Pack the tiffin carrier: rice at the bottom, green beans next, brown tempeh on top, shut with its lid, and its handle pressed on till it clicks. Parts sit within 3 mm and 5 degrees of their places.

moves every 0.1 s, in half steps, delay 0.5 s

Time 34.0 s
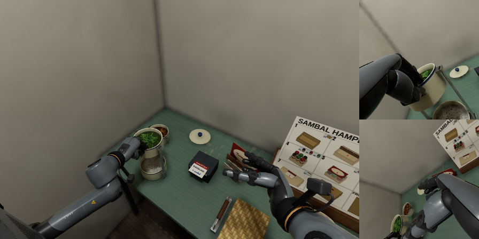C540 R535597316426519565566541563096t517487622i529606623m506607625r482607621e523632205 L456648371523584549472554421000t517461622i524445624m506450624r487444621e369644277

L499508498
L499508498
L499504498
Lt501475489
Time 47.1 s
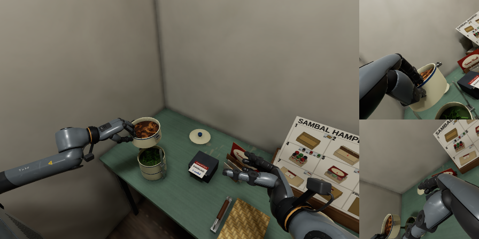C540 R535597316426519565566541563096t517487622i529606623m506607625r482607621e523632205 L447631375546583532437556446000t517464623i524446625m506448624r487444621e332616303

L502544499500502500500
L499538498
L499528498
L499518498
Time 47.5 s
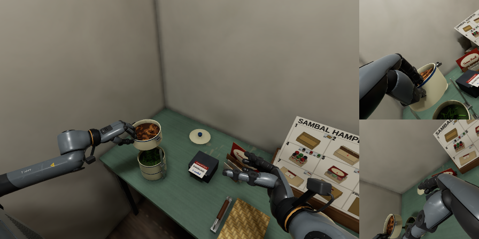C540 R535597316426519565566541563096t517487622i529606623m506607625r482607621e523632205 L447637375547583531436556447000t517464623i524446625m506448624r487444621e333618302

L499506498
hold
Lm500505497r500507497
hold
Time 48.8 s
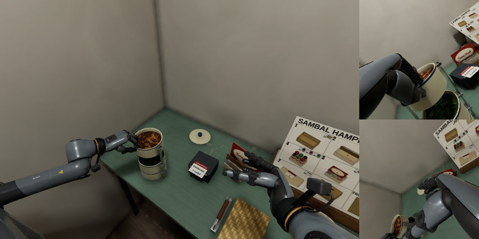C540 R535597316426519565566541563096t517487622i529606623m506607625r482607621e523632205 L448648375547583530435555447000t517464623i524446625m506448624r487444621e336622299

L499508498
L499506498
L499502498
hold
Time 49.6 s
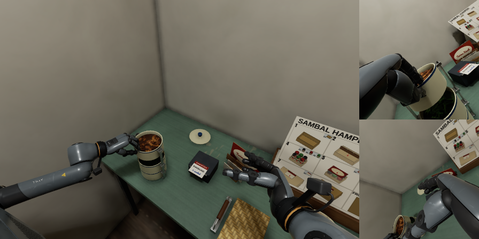C540 R535597316426519565566541563096t517487622i529606623m506607625r482607621e523632205 L448652375547583530435555447000t517464623i524446625m506448624r487444621e337624297

L499532498
L499534498
L499528498
L499520498
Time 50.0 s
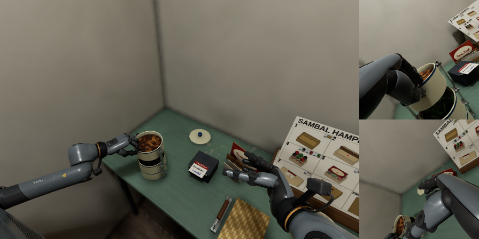C540 R535597316426519565566541563096t517487622i529606623m506607625r482607621e523632205 L448654375546583530435555447000t517464623i524446625m506448624r487444621e338625296

L499512498i498523488m500504498
L500504500
hold
L499498498
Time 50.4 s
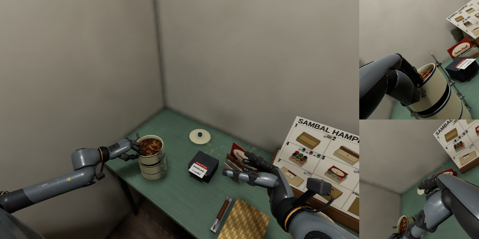C540 R535597316426519565566541563096t517487622i529606623m506607625r482607621e523632205 L448661375547583530435555447000t517464623i524446625m506448624r487444621e340627294

hold
L500500500500500500500t503477490i499518492m500503498r500505498
Lt501492498i500506498m500501500r500502499
Lt500501500i500499500m500499500r500499500
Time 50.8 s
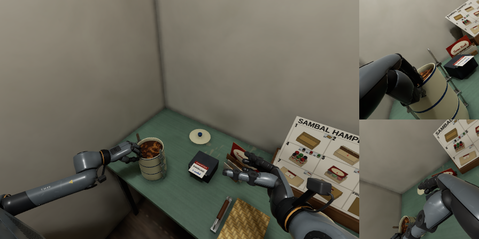C540 R535597316426519565566541563096t517487622i529606623m506607625r482607621e523632205 L448664375547583530435555448000t517464623i524446625m506448624r487444621e341628294

Lt500501500i500499500m500499500r500499500
Lt500502500i500499500m500498500r500498500
Lt500502500i500499500m500498500r500498500
Lt500505500i501494499m500493500r500495500
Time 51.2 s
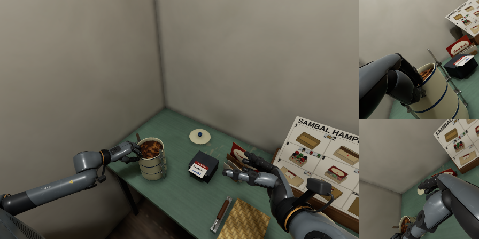C540 R535597315426519565566541563096t517487622i529606623m506607625r482607621e523632205 L448664375546584530435555447001t517464623i524446625m506448624r487444621e341628294

Lt500510500i501487499m500489500r499491499
Lt500508500i501489498r499493499
Lt500503500i500495499
Lt500498500i500501500r500499500
hold
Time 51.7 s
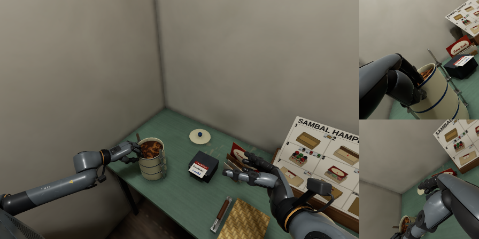C540 R535597315426519565566541563096t517487622i529606623m506607625r482607621e523632205 L448664375546583530435555448009t517468623i524442625m506444624r486440621e341628294

hold
hold
L500484500t500504500i500497500m500496500r500497500
L500466500t500509500i501491500m500490500r499491500
L504446499501502502500t500511500i501489500m500489500r499489500
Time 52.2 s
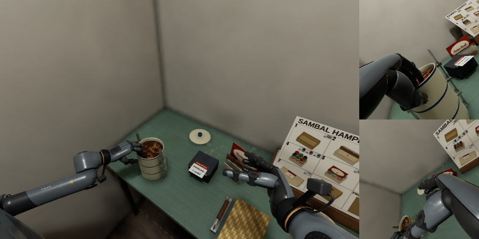C540 R535597315426519565566541563096t517487622i529606623m506607625r482607621e523632205 L448664375547583530435555448022t517473623i525434624m506435624r486433621e341628294

L512434502504504505500
L538436515510508513500
L562446527513514523500r500499500e520468610
L573464542517516526500e536464623
L573484555517516526500
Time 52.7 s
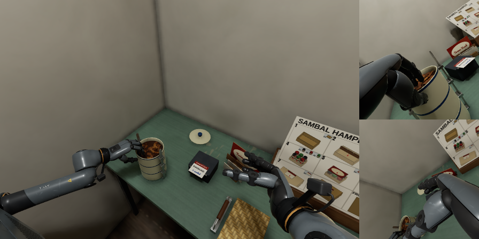C540 R535597315426519565566541563096t517487622i529606623m506607625r482607621e523632205 L448659375546584530435555447033t517478623i526429624m506428624r485428621e338626296

L568500563517518526500
L562508568517518526500
L554518575517516526500
L548526582517518526500
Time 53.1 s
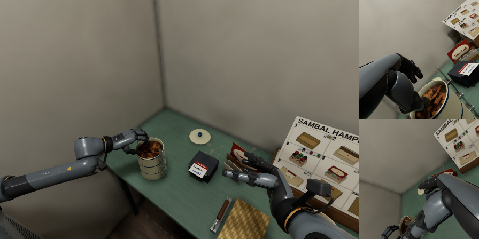C540 R535597315426519565566541563096t517487622i529606623m506607625r482607621e523633205 L457646379538586533425550458044t517484623i526423624m506423624r485422621e342619317

L540532585516518524500
L530536587518516523500
L519542585516516524500
L509546582515516522500
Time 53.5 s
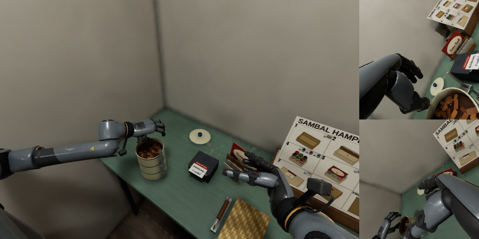C540 R535597315426519565566541563096t517487622i529606623m506607625r482607621e523633205 L471647394525588541411538474045t517484623i526423624m506423624r485422621e357611338

L500544569513512516500
L495544552509508512500
L495536532506506509500
L498526516
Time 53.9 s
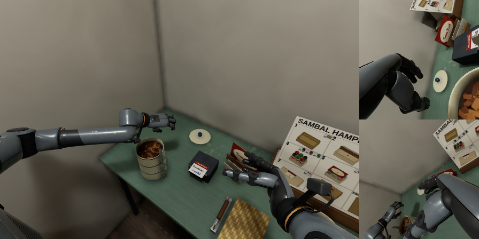C540 R535597316426519565566541563096t517487622i529606623m506607625r482607621e523633205 L478654411515586548404524488045t517484623i526423624m506423624r485422621e368605347

L500514506501502502500
hold
L500500500
hold
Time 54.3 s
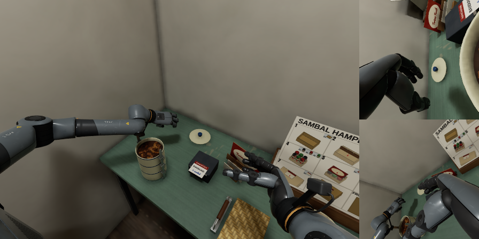C540 R535597316426519565566541563096t517487622i529606623m506607625r482607621e523633205 L478664428508583555401510499045t517484623i526423624m506423624r485422621e382599354

hold
hold
B504500497
B515500490
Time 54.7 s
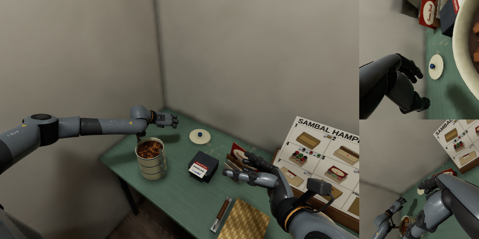C540 R535597315426519565566541563096t517487622i529606623m506607625r482607621e523633205 L478667429508583556400509501045t517484623i526423624m506423624r485422621e384598354

L501502502 B530499479
L507508506 B542499470
L512510508 B550498465
B551498465
B546499469
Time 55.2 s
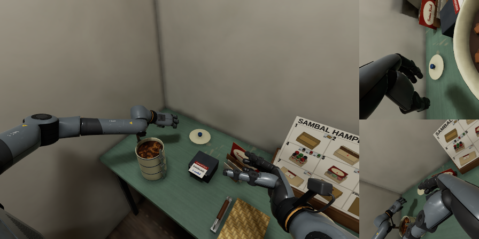C540 R537596316427519566567541562096t517487622i529606623m506607625r482607621e524633206 L481666430509583556400509502045t517484623i526423624m506423624r485422621e386599357

R496496491 B536499478
B522500486
R491496493 L490492496
R491496495
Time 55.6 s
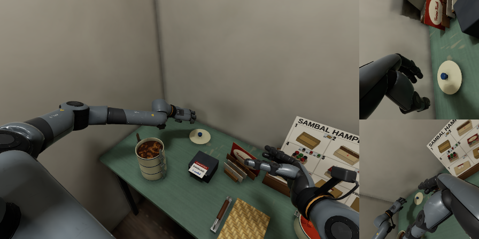C540 R556597323434519573573542555096t517487622i529606623m506607625r482607621e531633214 L513667442514583554401509512045t517484623i526423624m506423624r485422621e410599378

L494494496
R497498499
hold
L503504503
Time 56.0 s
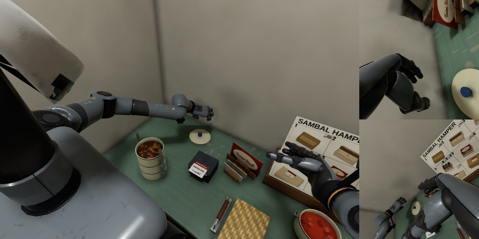C540 R566598326438519576575542551096t517487622i529606623m506607625r482607621e535633218 L528667447516583553402508517045t517484623i526423624m506423624r485422621e422598388

hold
hold
L497510499
L498528501
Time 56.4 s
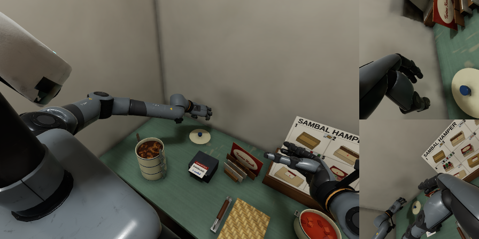C540 R565597325438519576575541552096t517487622i529606623m506607625r482607621e535633218 L526667446516583554402509516045t517484623i526423624m506423624r485422621e421598387

L500544500
L500556500
L497568499
L497576497502500499500
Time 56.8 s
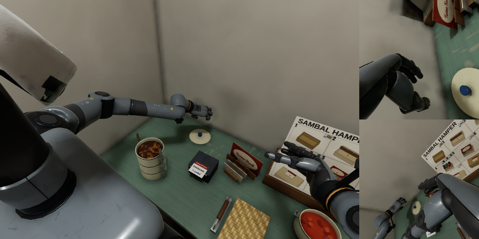C540 R565597325438519576575541552096t517487622i529606623m506607625r482607621e535633218 L526668447516583554402509516045t517484623i526423624m506423624r485422621e421599387

L497576499
L498574501
L500564500
L500550500
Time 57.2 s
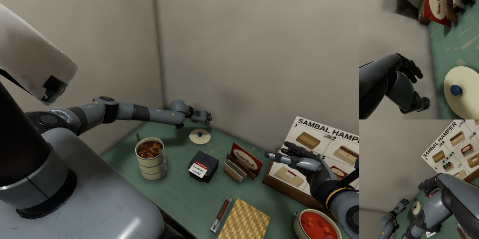C540 R565597326438519576575541551096t517487622i529606623m506607625r482607621e535633218 L526680446516583553402509516045t517484623i526423624m506423624r485422621e425605384

L500534500
L501520502
hold
hold
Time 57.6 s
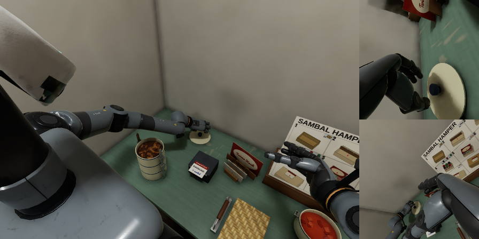C540 R565597326438519576575541551096t517487622i529606623m506607625r482607621e535633218 L525696446517583554402509516045t517484623i526423624m506423624r485422621e435610379

hold
hold
hold
L498502501
